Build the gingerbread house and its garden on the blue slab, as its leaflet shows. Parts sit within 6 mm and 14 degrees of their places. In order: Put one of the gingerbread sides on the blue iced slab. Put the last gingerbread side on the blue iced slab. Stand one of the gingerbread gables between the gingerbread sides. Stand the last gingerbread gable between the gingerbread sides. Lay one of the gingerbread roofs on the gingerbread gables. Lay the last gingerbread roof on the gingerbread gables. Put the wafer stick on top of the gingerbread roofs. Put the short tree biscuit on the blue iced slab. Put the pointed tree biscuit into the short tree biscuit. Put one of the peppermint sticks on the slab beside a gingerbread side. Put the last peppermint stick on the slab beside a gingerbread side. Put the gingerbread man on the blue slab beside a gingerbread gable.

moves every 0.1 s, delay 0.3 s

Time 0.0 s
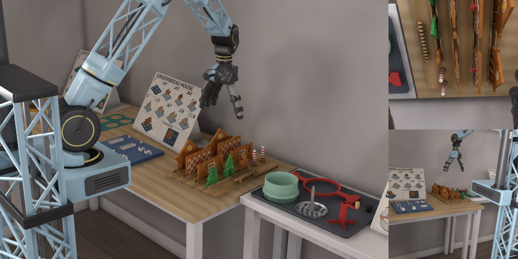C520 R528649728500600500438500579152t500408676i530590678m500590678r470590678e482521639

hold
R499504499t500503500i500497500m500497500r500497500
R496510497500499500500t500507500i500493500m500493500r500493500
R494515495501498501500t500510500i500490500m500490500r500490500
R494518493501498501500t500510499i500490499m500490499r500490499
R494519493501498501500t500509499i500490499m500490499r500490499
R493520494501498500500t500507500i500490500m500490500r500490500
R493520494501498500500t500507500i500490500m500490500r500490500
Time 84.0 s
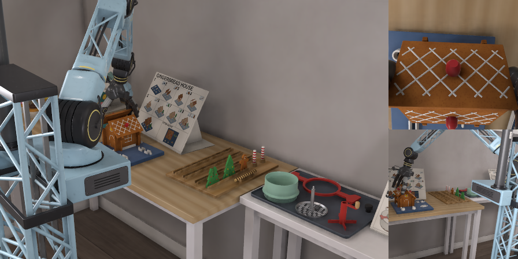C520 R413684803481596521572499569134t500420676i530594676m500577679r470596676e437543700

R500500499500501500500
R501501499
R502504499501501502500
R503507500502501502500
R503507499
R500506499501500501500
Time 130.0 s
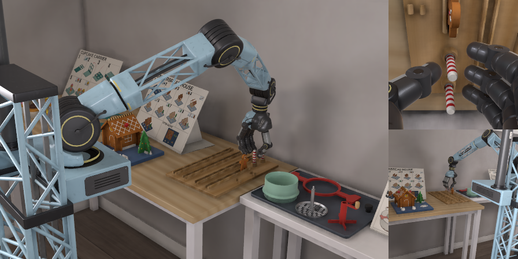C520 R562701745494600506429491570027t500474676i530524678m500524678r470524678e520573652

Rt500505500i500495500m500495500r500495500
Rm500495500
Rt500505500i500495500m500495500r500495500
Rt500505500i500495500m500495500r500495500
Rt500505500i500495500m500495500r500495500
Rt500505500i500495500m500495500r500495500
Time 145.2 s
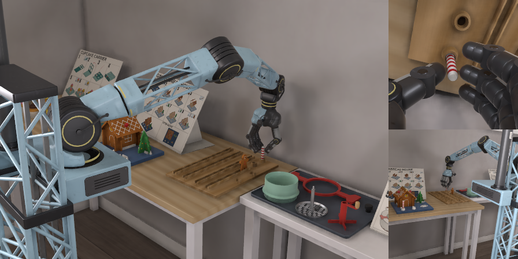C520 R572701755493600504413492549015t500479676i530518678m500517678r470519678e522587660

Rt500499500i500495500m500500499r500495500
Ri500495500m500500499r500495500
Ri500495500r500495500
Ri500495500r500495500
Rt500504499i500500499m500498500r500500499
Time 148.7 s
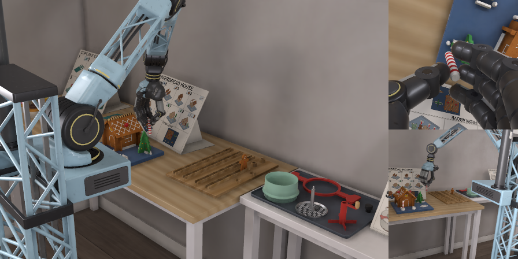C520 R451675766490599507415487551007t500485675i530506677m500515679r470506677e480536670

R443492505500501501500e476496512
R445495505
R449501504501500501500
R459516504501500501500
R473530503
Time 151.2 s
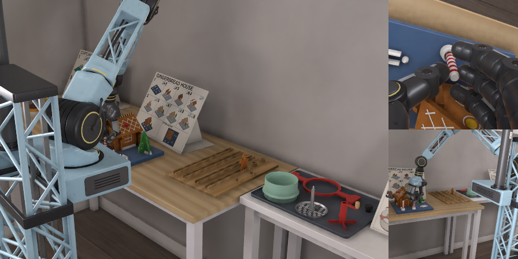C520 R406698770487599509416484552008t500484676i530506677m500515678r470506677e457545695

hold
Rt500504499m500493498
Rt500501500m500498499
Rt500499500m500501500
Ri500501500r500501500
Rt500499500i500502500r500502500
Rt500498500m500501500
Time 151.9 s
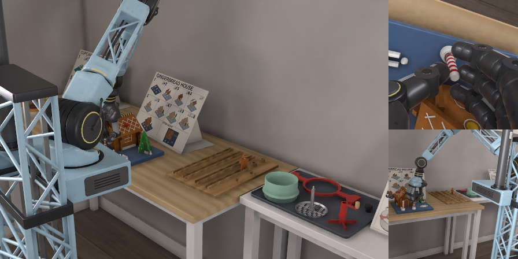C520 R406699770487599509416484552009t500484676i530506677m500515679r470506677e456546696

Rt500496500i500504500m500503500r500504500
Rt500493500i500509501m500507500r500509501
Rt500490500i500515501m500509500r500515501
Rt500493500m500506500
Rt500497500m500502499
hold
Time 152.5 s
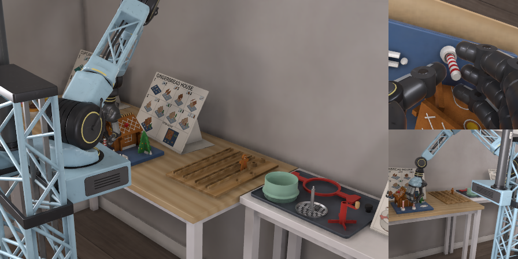C520 R406699770487599509416484552019t500478676i530513677m500521679r470513677e456546696

hold
Ri500501500r500501500
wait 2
R500498499
R500492499
R500484500
R500472500
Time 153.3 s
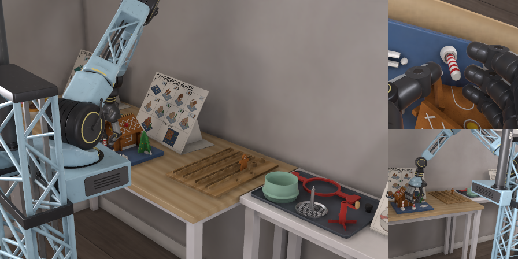C520 R406699770487599509416484552028t500473676i530524678m500524678r470524678e456546696

R502462499
R512457497e511480475
R524460494499501500500e517481472
R538475490499502500500e521487474
R548491487499502499500e524493477
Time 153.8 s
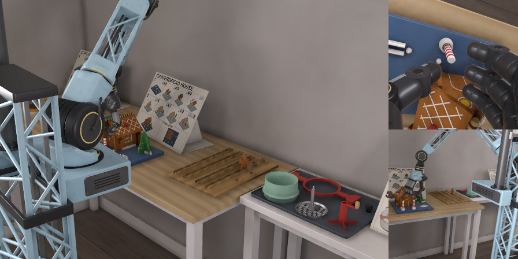C520 R407686770487599509416484552028t500473676i530524678m500524678r470524678e457540690

R553502486499502499500e526499481
R555505487499502500500e526501482
R554505486499503500500e525502482
R553505486499503499500
R553505486499502499500
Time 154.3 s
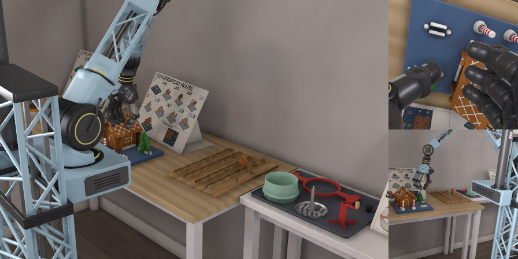C520 R429678764488599509418485555028t500473676i530524678m500524678r470524678e468533677

R553505486499502499500
R554505486499503499500
R553505487
R553506487500502499500
R554505486500503499500
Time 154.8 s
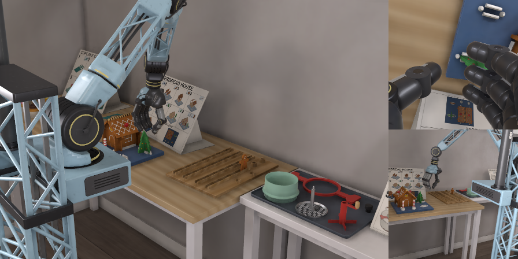C520 R458680757489599508420487559028t500473676i530524678m500524678r470524678e480535667

R553504486499503499500
R553505486499502499500
R553506487499502499500
R553505487500502499500e522512483
R553505486500503499500
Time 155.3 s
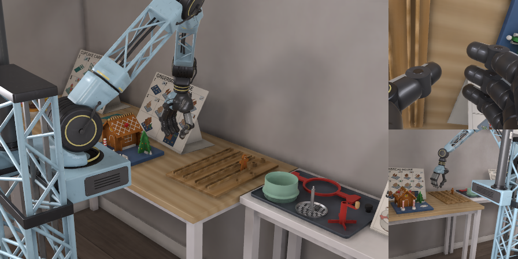C520 R486683750491599508423488563028t500473676i530524678m500524678r470524678e492538658

R553505486
R553505487499502499500
R553505487499503499500
R553505486
R553505486500502499500
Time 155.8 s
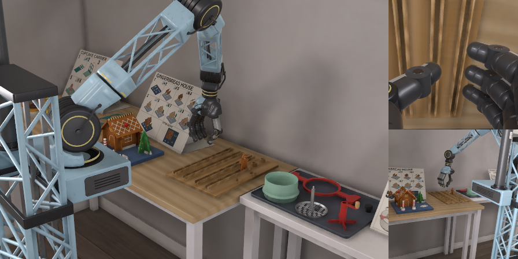C520 R514686743492599507425489565028t500473676i530524678m500524678r470524678e503544649

R550505487500503499500
R546505489
R535503491499502499500
R523502494
R510500498
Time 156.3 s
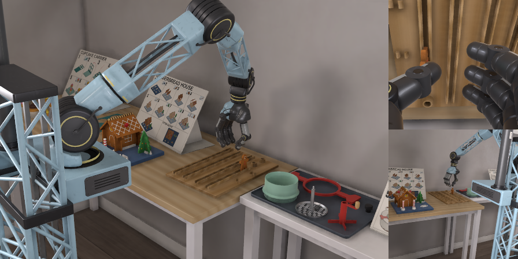C520 R542688736492599507428490569028t500473676i530524678m500524678r470524678e512552643

R503500499500500499500
hold
hold
R500506499500500499500
R501513497
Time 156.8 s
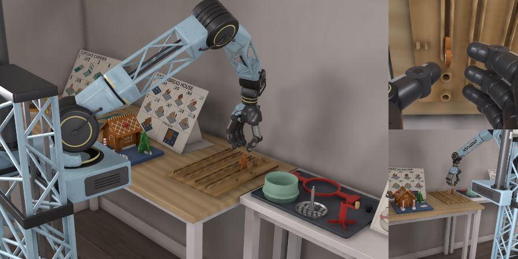C520 R551689734493600506429491570028t500473676i530524678m500524678r470524678e515556641

R501518498
R501520499e507512502
R500518500e506511502
R500514500e504508502
R500508500
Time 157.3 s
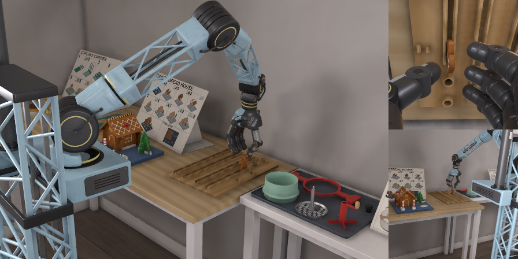C520 R551695733494600506429491570028t500473676i530524678m500524678r470524678e516558642

hold
hold
hold
hold
Rt500502500i500498500m500499501r500498500
Rt500505500i500495500m500496501r500495500
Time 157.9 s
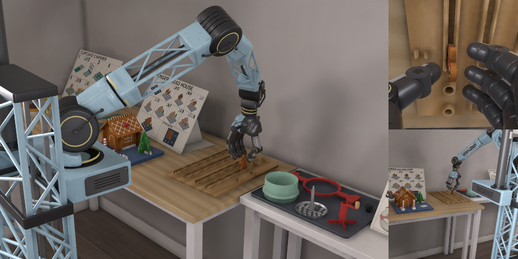C520 R551700733494600506429491570028t500473676i530524678m500524678r470524678e518562643

Rt500505500
Rt500505500i500495500m500494500r500495500
Rt500505500i500495500m500494500r500495500
Rt500505500i500495500m500494500r500495500
Rt500505500i500495500m500494500r500495500
Rt500505500i500495500m500494499r500495500
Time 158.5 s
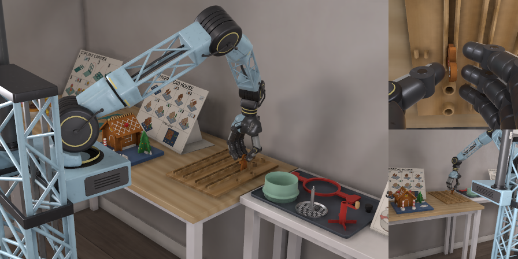C520 R551700733494600506429491570017t500479676i530519678m500519679r470519678e518562643

Rt500505500i500495500m500494499r500495500
Rt500501500i500495500m500499500r500495500
Ri500495500r500495500
Rt500503498i500500499m500497498r500499499
Rt500507497i500499499m500495498r500499499
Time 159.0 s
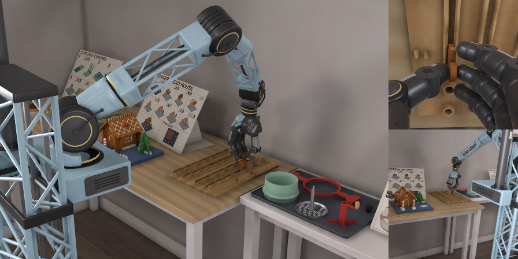C520 R551700733494600506429491570005t500484676i530511678m500513679r470511678e518562643

Rt500509497i500499499m500494498r500499499
R499499500r500499499
R500493500m500493498
R498486500500501500500i500499499m500492497r500499499
R490483502500504500500r500499500
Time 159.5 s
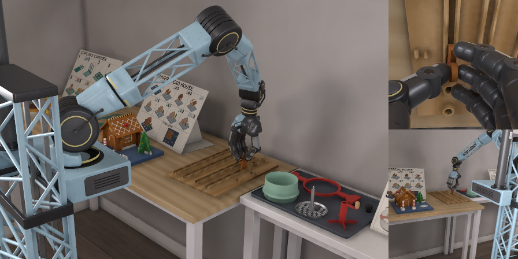C520 R551700733494600506429491570004t500486675i530508677m500513679r470508677e518562643

R478484505501508500500
R465490508501513500500
R454496508500516500500
R449499510500518500500
R449498511501519500500
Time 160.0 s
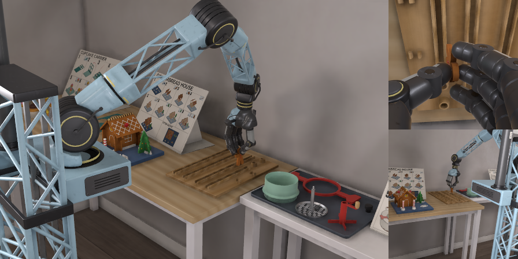C520 R545693735495600508435491576003t500487675i530507676m500514679r470507677e514556643

R450498510501518501500
R450499510501518501500
R449500511501518500500
R449499511501518500500
R449498510501518500500
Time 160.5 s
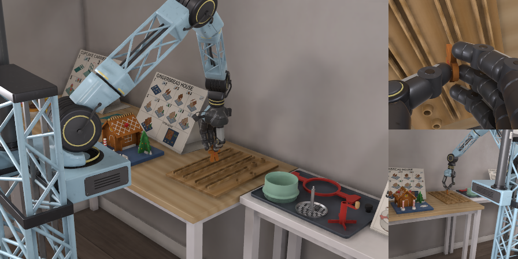C520 R519692740498599510463490593003t500487675i530507676m500514679r470507677e500543653

R450499510501519501500
R449499510501519501500
R450499510500518500500
R450499510500517500500e462491519
R451499510501517500500e471494514
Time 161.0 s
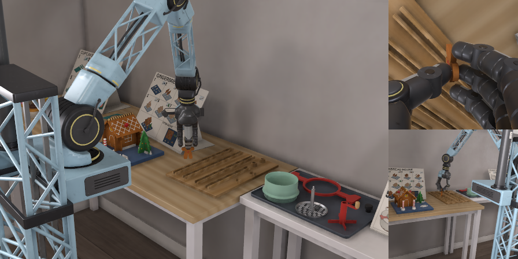C520 R492692745501599512497488599003t500487675i530507676m500514679r470507677e480533665

R452499510501518500500e475496512
R450499510501518500500t500505498m500491496e475497513
R450499511501518500500e469497514
R453499510501517500500
R454499509501517500500
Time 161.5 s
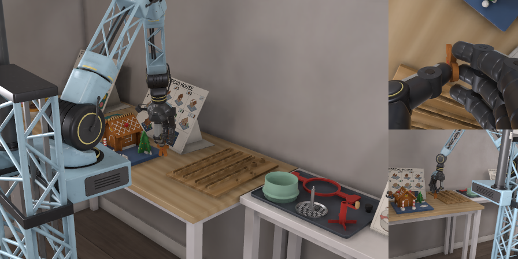C520 R466692751505599512530487595003t500487675i530507676m500514679r470507677e461529675

R453499509501518500500
R453499510501517500500
R454499509501516500500
R463499508500513500500
R473499506500510500500
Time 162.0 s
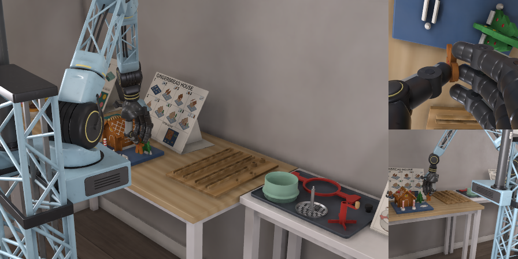C520 R440692756509599512558485580003t500487675i530507676m500513679r470507677e441527683

R486500503501506500500
R494500500
hold
hold
R501501500500500501500
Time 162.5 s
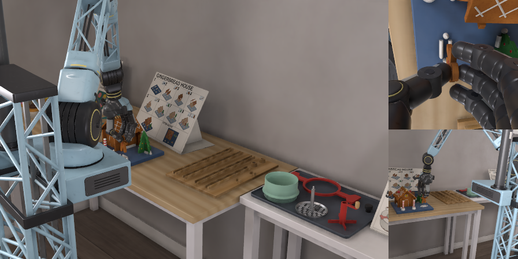C520 R426692759512599511572484567003t500487675i530507676m500513679r470506677e425527687

R501504499499500501500
R503509499498500501500
R502510499
R501509499499500501500
R500507499
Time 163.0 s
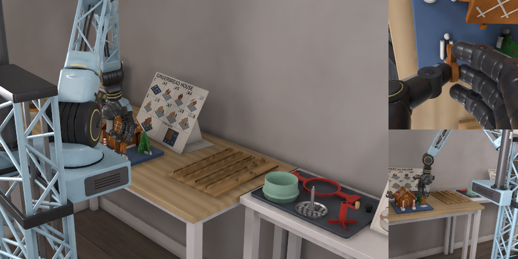C520 R426693759511599510572485568003t500487675i530507676m500513679r470506677e426528687

R500508500
R500508500
R500506500
R501503500
hold
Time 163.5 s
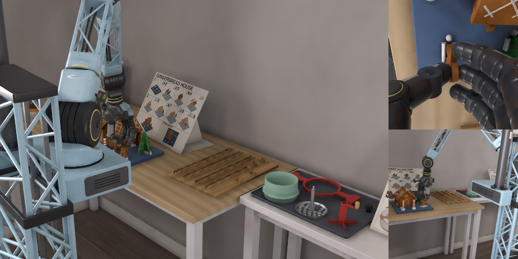C520 R426697758510599508572487568003t500487675i530507676m500513679r470506677e427531690

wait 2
Rt500502499m500495498
Rt500501500m500499500
Rt500499500i500501500m500501500r500501500
hold
Rt500499500i500502500m500501500r500502500
Rt500498500i500502500r500502500
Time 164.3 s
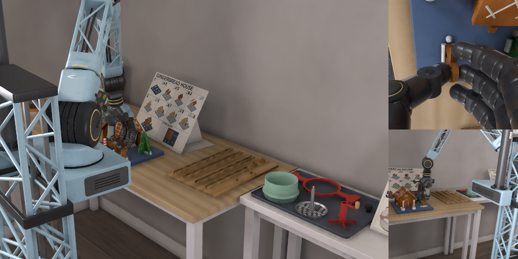C520 R426699759510599509572487568005t500487676i530507676m500514679r470507677e427532691

Rt500494499i500506500m500505499r500506500
Rt500491500i500511501m500507499r500511501
Rt500489500i500514501m500510499r500514501
Rt500488500i500514501m500510500r500515501
Rt500488500i500513501m500511500r500514501
Rt500490500i500511501m500508500r500511500
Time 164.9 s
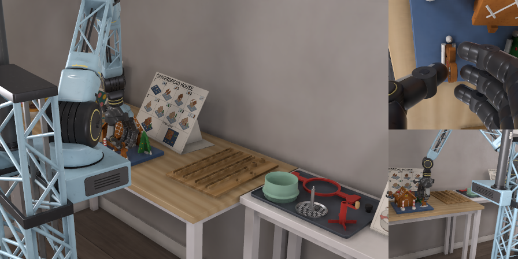C520 R426699759510599509572487568018t500480675i530516677m500520678r470515677e427532691

Rr500507500
hold
hold
hold
hold
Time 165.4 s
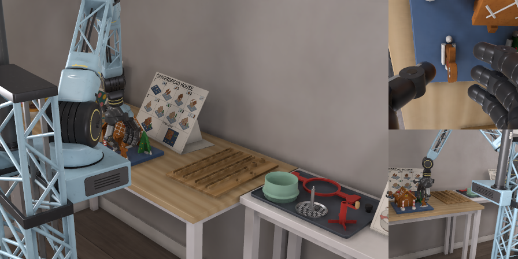C520 R426699759510599509572487568044t500465676i530532678m500533678r470533678e427532691

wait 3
R500495500
R500488500
R501477500
R501466499
R500456500e507477473
R498449502e506477470
R493449508e501480474
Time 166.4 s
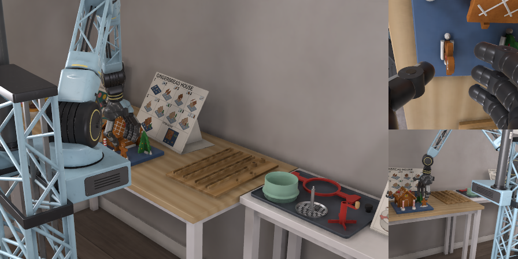C520 R427692759510599509572487568045t500465676i530533678m500533678r470533678e427529688

R484453516e496487482
R476461526e492496495
R469471533e489504507
R467478536e488509515
R467482535e488511517
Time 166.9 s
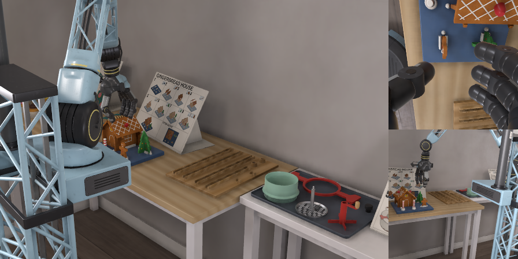C520 R422667763510599509572487568045t500465676i530533678m500533678r470533678e428518675

R472485530e489510515
R480489521e492508511
R489493512e496504506
R496497504e498502502
Re499500500
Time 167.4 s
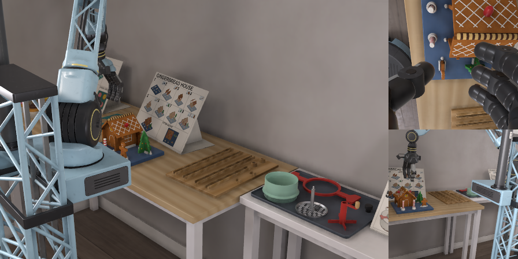C520 R406656780510599508572487568045t500465676i530533678m500533678r470533678e422522681

R500500500
R500500500
R498500502
R494498507
R489496514
R485495519
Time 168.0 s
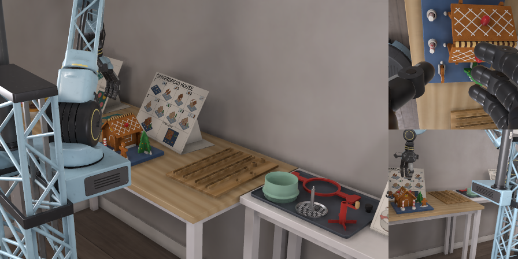C520 R404655782510599508572487568045t500465676i530533678m500533678r470533678e421523682

R485495519
R488496515
R493497509
hold
R500500501
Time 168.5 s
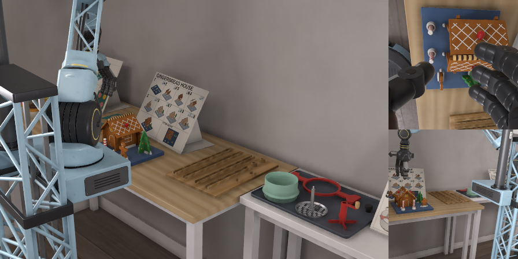C520 R398653790510599508572487568045t500465676i530533678m500533678r470533678e418527687

hold
hold
hold
hold
hold
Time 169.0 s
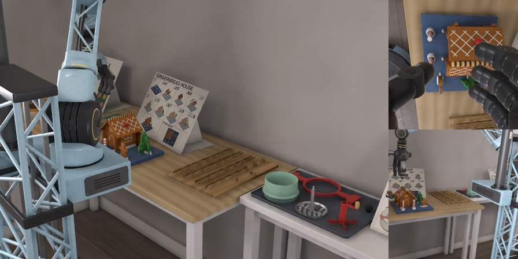C520 R396652792510599508572487568045t500465676i530533678m500533678r470533678e418528688

hold
hold
hold
hold
hold
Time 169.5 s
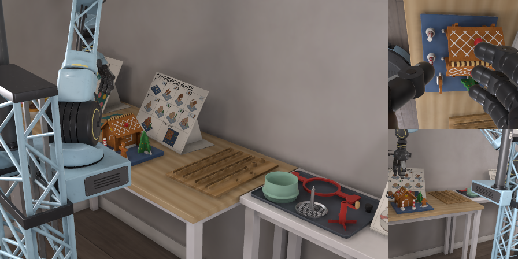C520 R396652792510599509572487568045t500465676i530533678m500533678r470533678e418528688

done
